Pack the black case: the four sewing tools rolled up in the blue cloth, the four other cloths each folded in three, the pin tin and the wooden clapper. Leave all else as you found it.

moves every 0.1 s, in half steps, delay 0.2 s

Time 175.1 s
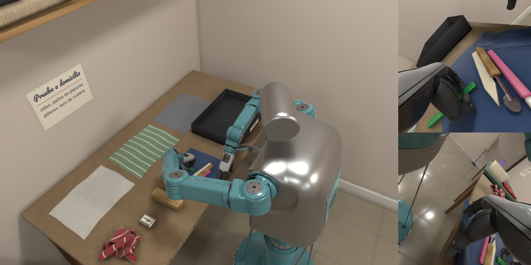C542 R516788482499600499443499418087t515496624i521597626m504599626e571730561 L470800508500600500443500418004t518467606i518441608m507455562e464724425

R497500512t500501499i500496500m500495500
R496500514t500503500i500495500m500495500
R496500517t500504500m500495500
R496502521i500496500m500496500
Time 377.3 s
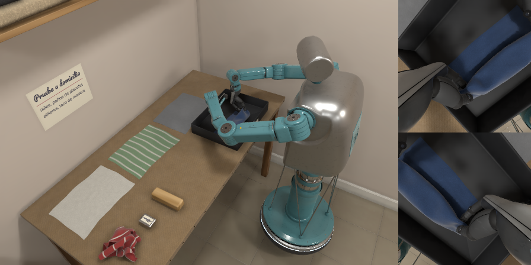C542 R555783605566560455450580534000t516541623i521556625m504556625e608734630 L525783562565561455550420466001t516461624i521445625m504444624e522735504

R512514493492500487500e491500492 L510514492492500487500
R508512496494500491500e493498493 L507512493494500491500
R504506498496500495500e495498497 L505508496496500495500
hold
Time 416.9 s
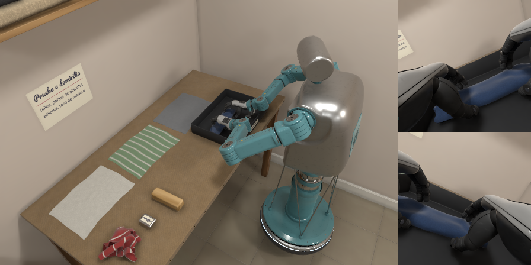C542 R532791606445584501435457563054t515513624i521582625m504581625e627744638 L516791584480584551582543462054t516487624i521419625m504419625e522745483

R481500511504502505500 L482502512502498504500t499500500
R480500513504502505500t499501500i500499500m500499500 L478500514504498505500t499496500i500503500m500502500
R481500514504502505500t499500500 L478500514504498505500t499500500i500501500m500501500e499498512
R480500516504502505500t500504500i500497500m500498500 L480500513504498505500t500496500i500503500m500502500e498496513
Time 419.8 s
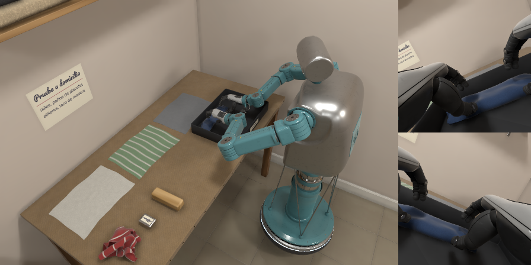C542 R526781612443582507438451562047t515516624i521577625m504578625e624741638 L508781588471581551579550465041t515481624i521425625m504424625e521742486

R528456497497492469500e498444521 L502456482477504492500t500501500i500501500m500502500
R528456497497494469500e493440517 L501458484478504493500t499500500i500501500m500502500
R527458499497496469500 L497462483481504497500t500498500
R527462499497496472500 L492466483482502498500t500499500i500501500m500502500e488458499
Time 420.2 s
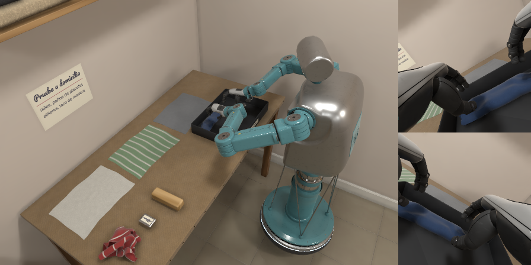C542 R532772611461592503427467559047t515516624i521577625m504578625e625731642 L509772584478589539580540455036t516478624i521428625m504427625e517733485

R529462500499494476500 L481470482486498500500t500498500m500501500e491462496
R532464502500492478500 L468474479487496501500t500500501m500501500
R533464505500488478500 L450478474489492502500t500498500i500501500
R534464506500484478500 L438478471488488504500t500495499i500503500m500502500
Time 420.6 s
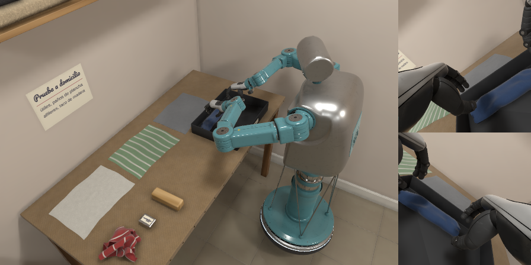C542 R539764610479598501420482557047t515516624i521577625m504578625e624721645 L506765580478593528580534450033t515477624i521429625m504429625e514724484

R535466509502484479500 L432480469488488504500t500498499i500499500m499500500
R532470509502484482500 L433482470491488503500t500501500i500501500m500501500e496476485
R526476508500486486500 L443486474493488503500t500499500
R520480506501490488500 L456488483493492503500t500501500i500501500
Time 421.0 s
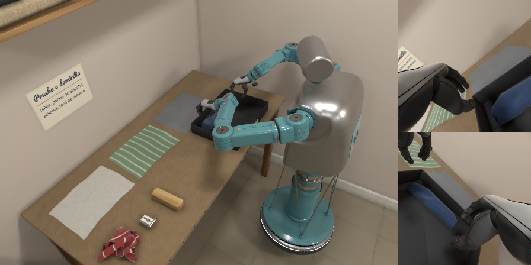C542 R547757612493600500412494547047t515516624i521577625m504578625e628713648 L493761574474595518583531454029t515474624i521430625m504430625e513720481

R512488503 L475494491t500499500
L491498496t500502500
hold
hold
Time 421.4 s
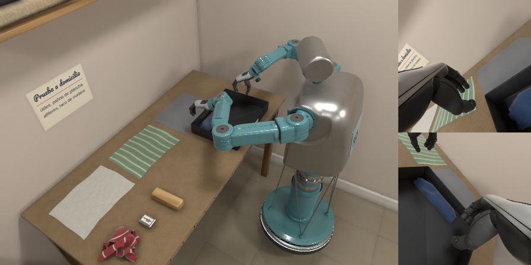C542 R551754613500600500409500542047t515516624i521577625m504578625e631710649 L485759570472595514585531457029t515474624i521431625m504430625e513717480

hold
B506507500
B517518500
B527529500
L491506499501498498500 B532535500
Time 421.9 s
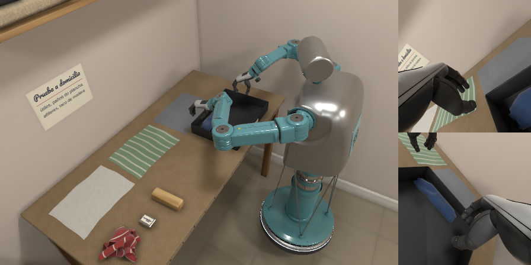C542 R550753613500600500409500542047t515516624i521577625m504578625e629710649 L485758570472595514585531457031t515476624i521431625m504430625e512717479

B531534500
B524527500
B513515500
L504496501
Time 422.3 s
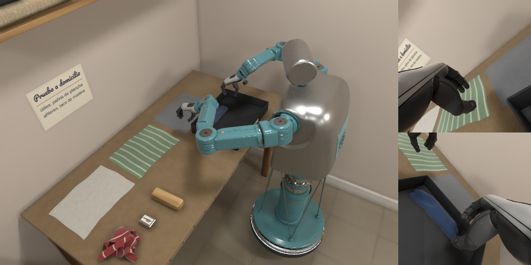C542 R531754608500600500409500542047t515516624i521577625m504578625e611710644 L465759566473595514585531458031t515476624i521431625m504430625e493717475

hold
hold
hold
hold
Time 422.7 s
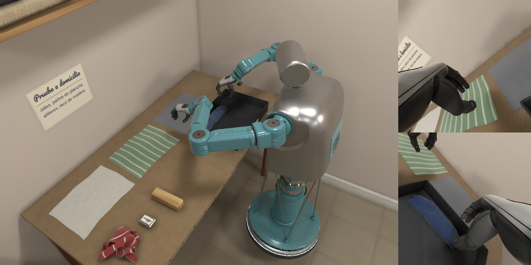C542 R527754607500600500409500542047t515516624i521577625m504578625e606710643 L461759565472595514585531458031t515476624i521431625m504430625e488717474

R500500500
hold
hold
L482516505498498499500t500499500i500501500m500502500
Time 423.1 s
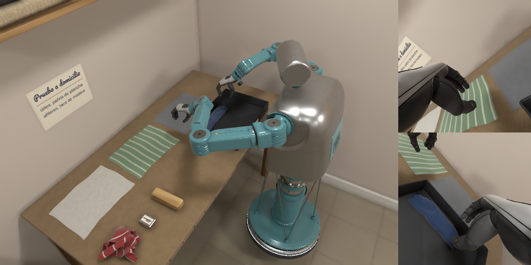C542 R527754607500600500409500542047t515516624i521577625m504578625e607710643 L461759565472595514585531458031t515476624i521431625m504430625e489717474

L462532511499496497500i500501500m500501500
L447546515498494496500t500492499i500504499m500502499
L440550518498494496500t500497500i500503500m500504500
L433556521499494494500t500498501i500503501
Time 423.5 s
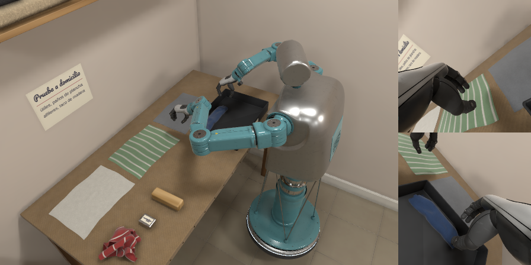C542 R527754607500600500409500542047t515516624i521577625m504578625e606710643 L457762566473595513586530459029t515476624i521431625m504431625e489718475

L431560521499492494500t500499501i500502501m500504501
L432560520499492494500t500497500i500504500m500504500e511518555
L436558517498494496500t500495500i500506500m500505500
L444552516498496496500i500505500m500505500
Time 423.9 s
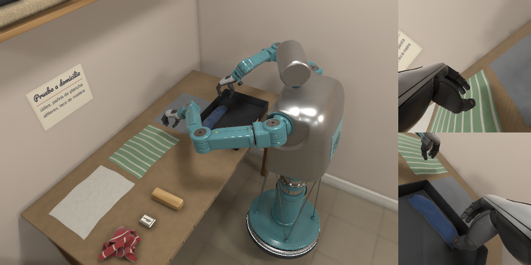C542 R527754607500600500409500542047t515516624i521577625m504578625e606710643 L444774570477597510589525463022t515472624i521435626m504435625e491723484

L455550513499498494500t500496500i500505500m500505500
L465544513499498494500t500496500i500505500m500504500
L473540511497500493500t500496500i500505500m500505500
L481534507499500494500t500496500i500506500m500505500
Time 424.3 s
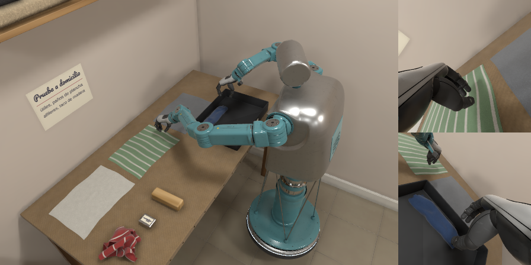C542 R527754607500600500409500542047t515516624i521577625m504578625e606710643 L432785573481598507591521465010t515467624i521441626m504442625e494727496

L487528506498500496500t500496500i500506500m500505500
L493522503t500495500m500504500
L499518502500500500500t500495500
L498514499t500497499i500503499m500502499
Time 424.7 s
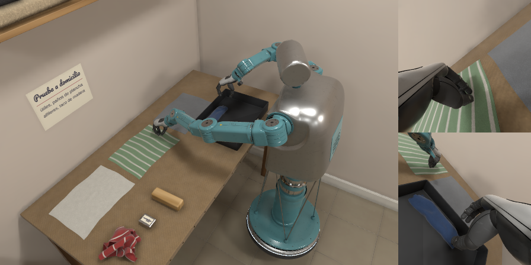C542 R527754607500600500409500542047t515516624i521577625m504578625e606710643 L428793575485599506592516465000t516462624i521447626m504447626e500730507

L498512499t500493498i500506498m500502499
Lt500492497i499509497m500503499
Lt501485495i498513495m500505498
Lt502481492i498516493m500506497
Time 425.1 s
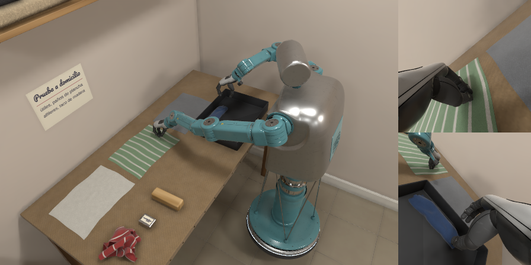C542 R527754607500600500409500542047t515516624i521577625m504578625e606710643 L427795575485599506592516465000t515459624i521449626m504450625e502731509

hold
Lm501505497
hold
hold
L512506489498508499500
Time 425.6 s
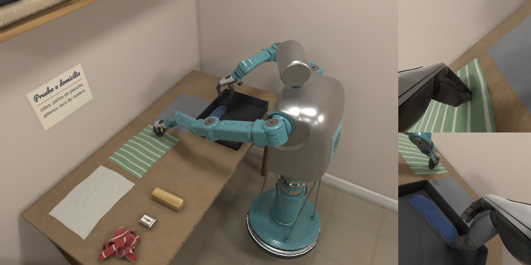C542 R527754607500600500409500542047t515516624i521577625m504578625e606710643 L427795575485599506592516465000t513458624i519451625m504453624e502732510

L527506477499516497500
L537504467498522496500
L540504464498524496500e470492415
L542504466498524496500e476490424
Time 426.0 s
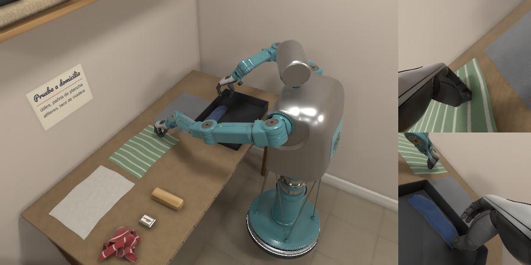C542 R527754607500600500409500542047t515516624i521577625m504578625e606710643 L430796573486599506590515460000t514458624i519450625m505452624e498732502

L542504466496524495500e482492430
L540504464496522495500e487492436
L540504464497522493500
L540504464496524495500
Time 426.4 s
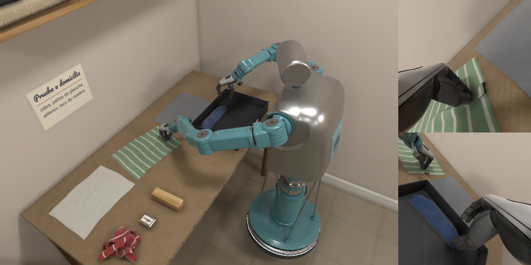C542 R527754607500600500409500542047t515516624i521577625m504578625e606710643 L438796566489599507582513445000t514458624i519450625m505452624e493730485

L539504466498524496500
L539504466498522496500
L538504465499522497500
L527504474498516499500
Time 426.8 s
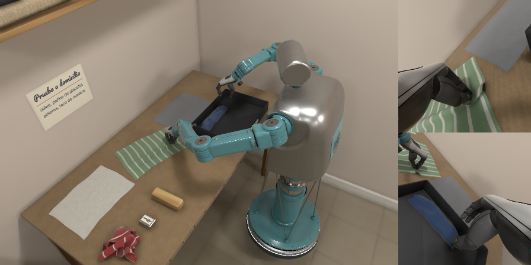C542 R527754607500600500409500542047t515516624i521577625m504578625e606710643 L446796559492599507572510432000t514458624i519450625m505452624e491729474

L512504489
L504504498
hold
hold
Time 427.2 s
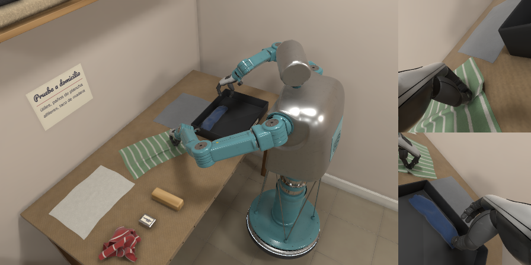C542 R527754607500600500409500542047t515516624i521577625m504578625e606710643 L451796554494600507565509424000t513458624i519450625m505452624e491728466

hold
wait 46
L517504485500510500500
L532504471501518498500
L537504462501522498500
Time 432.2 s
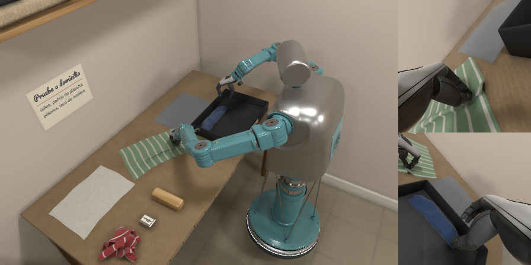C542 R527754607500600500409500542047t515516624i521577625m504578625e606710643 L452796554494600506564509424000t513458624i519450625m505452624e491727466

L535504461500522500500
L535504461498522499500e504478457
L535504461498522499500
L534504460498522499500
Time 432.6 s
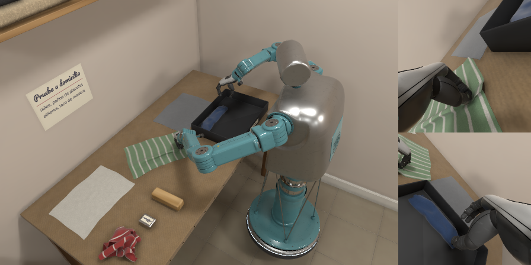C542 R527754607500600500409500542047t515516624i521577625m504578625e606710643 L459796547495600508552510415000t513458624i519450625m505452624e492726457

L534504460498522499500
L534504460498522499500
L535504458499520497500
L533504457501520498500
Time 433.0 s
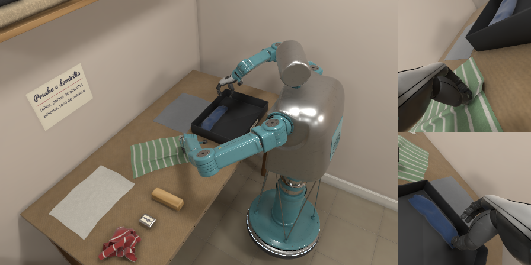C542 R527754607500600500409500542047t515516624i521577625m504578625e606710643 L466796539496600508537509408000t513458624i519450625m505452624e493722449

L533504457500520500500
L532504459498520499500
L532504459498520499500
L532504456498520499500
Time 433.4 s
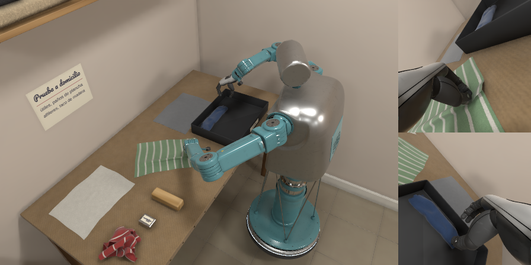C542 R527754607500600500409500542047t515516624i521577625m504578625e606710643 L473796530497600509524509403000t513458624i519450625m505452624e496719441

L532504456498520499500
L533502457499518497500
L533502457499518497500
L532504456498518499500
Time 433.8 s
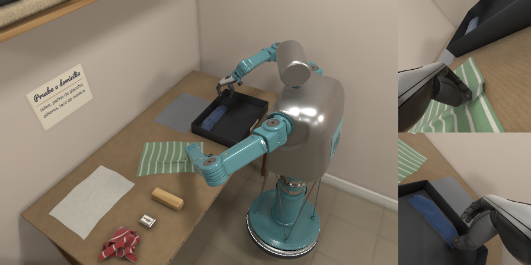C542 R527754607500600500409500542047t515516624i521577625m504578625e606710643 L479796522498600509510509401000t513458624i519450625m505452624e500718434

L528502461500516500500
L519502474500510500500
hold
hold
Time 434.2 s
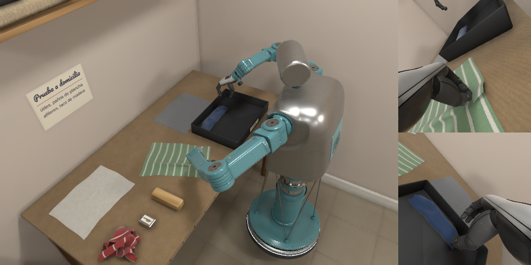C542 R527754607500600500409500542047t515516624i521577625m504578625e606710643 L485796514500600509499509400000t513458624i519451625m505452624e504717427

hold
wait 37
L506504480498508499500
L511502462498516499500
L514502454500518500500
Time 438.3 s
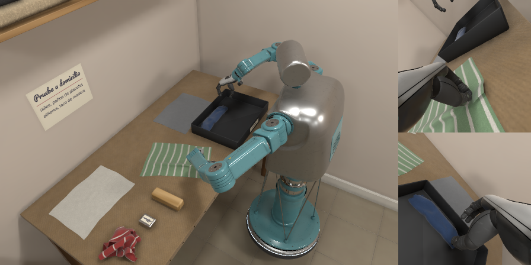C542 R527754607500600500409500542047t515516624i521577625m504578625e606710643 L485796513500600509498509400000t513458624i519451625m505452624e505717426

L513502456501516498500
L514502457501516498500
L515502455500516500500
L517502453500514500500
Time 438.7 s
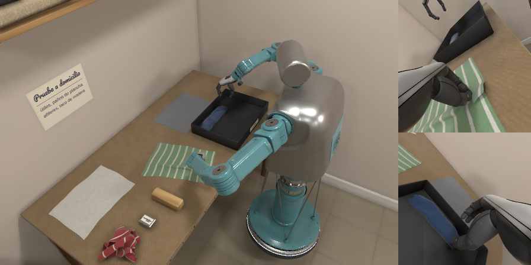C542 R527754607500600500409500542047t515516624i521577625m504578625e606710643 L487796505501600509487509401000t513458624i519450625m505452624e509716421

L515502455498514499500
L517502456498512499500
L519502457500512500500
L522502457500510500500
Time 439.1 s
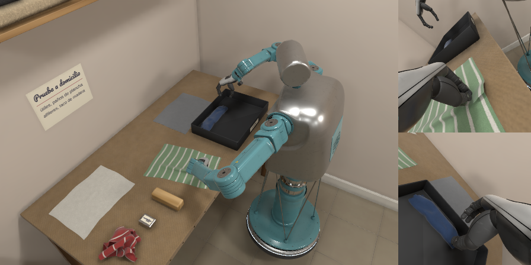C542 R527754607500600500409500542047t515516624i521577625m504578625e606710643 L491796496502600509476509403000t513458624i519451625m505452624e513714417

L520502458500510500500
L520502458498510499500
L523502458498508499500
L525502459500506500500
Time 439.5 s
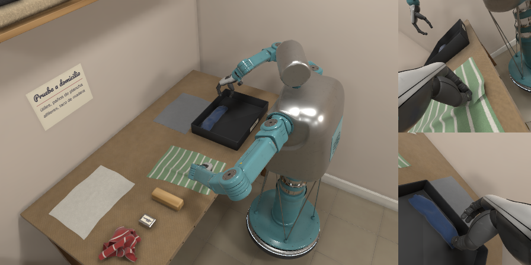C542 R527754607500600500409500542047t515516624i521577625m504578625e606710643 L495796487502600509469509405000t513458624i519451625m505452624e518712413

L525502459500506500500
L525502459499508497500
L523502462e525494483
L514502476500504500500
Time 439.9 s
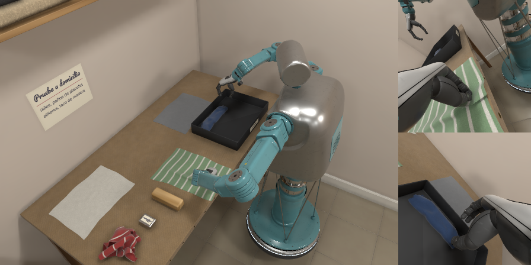C542 R527754607500600500409500542047t515516624i521577625m504578625e606710643 L499796478503600508464509407000t513458624i519451625m505452624e523709409

hold
hold
hold
hold
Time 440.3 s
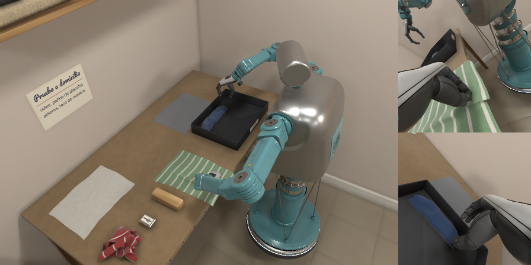C542 R527754607500600500409500542047t515516624i521577625m504578625e606710643 L502796473503600508461509409000t513458624i519451625m505452624e527708407

hold
hold
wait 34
R502502497502502504500t500499500i500501500 L500492500500494500500
R506506492503504509500i500502500m500501500 L500482500500488500500t503486495i501512495m500503498
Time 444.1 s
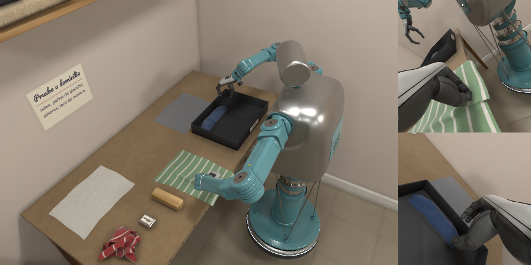C542 R527754607500600500409500542047t515516624i521577625m504578625e606710643 L502796473503600508461509409000t513458624i519451625m505452624e527708407

R508508488506504513500 L500474500500484500500t502498499i502500499m499495500
R508508488509506516500t500498500i500502500m500502500 L500470500500484500500t501501500i501496500m499495501
R509510487511506517500 L497472498503482499500t501508500i501488501m500490501
R511512483509506518500t500498500i500502500m500502500 L496474495506478499500t501504501i500496500m500496501
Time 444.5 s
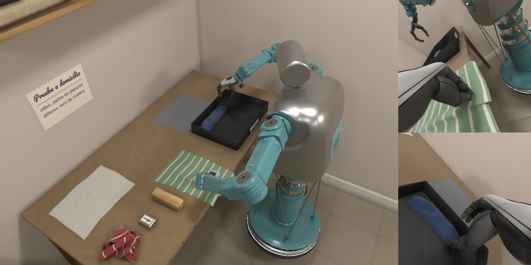C542 R527755606494600502410494544048t515515624i521579625m504579625e607711643 L502792473503600508467509406000t514458624i521450625m505451624e530706405

R512512482509506518500i500501500 L493476493508474498500t501508501i500493500m500493500
R512512482511508519500t500498500i500502500m500502500 L491476489511474498500t500503500i499499499m500497500
R509514482511508519500i500501500 L487478484516472498500t500508500i500493500m500492500
R511514483511508519500t500498500i500502500 L483478482517472499500t500502500i500498500m500498500
